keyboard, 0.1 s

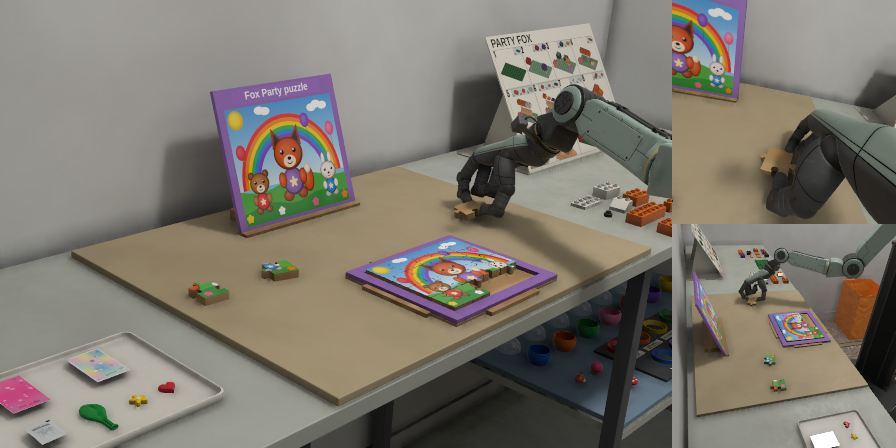R 279 562 1625, -31 94 -15, -44 0 90, 21, tips 23 28 129, 23 83 130, 8 54 76, -14 51 67. Base. Camera 585, 2 35 94, 100 -6 0

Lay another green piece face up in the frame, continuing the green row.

> a2 r2 w1 i1 q3 l2 x15
